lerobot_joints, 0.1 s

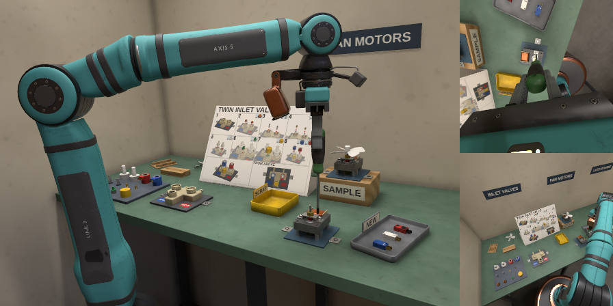R joints 46 -11 98 0 94 -165, 389 -341 236, 0 0 -100, -88 -47 0, 31. Camera -300 -704 411, 72 65 -24, 66 -75 -7
{"j1.pos": 46.2, "j2.pos": -11.3, "j3.pos": 97.7, "j4.pos": 0.3, "j5.pos": 93.6, "j6.pos": -164.6, "grip.pos": 28}

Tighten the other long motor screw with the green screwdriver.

{"j1.pos": 46.3, "j2.pos": -11.3, "j3.pos": 97.7, "j4.pos": 0.3, "j5.pos": 93.7, "j6.pos": -164.8, "grip.pos": 20}
